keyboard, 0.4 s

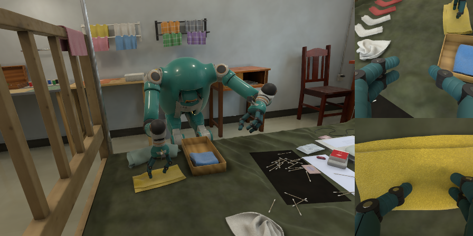R -111 558 847, 0 100 0, -94 0 -34, 54, tips 0 -11 145, 12 61 148, -12 60 148. L 293 361 860, -61 62 -49, -44 25 86, 42, tips 0 30 145, 12 -29 147, -12 -29 147. Base. Camera 597, -2 32 95, 100 6 0

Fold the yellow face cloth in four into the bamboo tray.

R> z10 index 0 9 -1 middle 0 9 -1
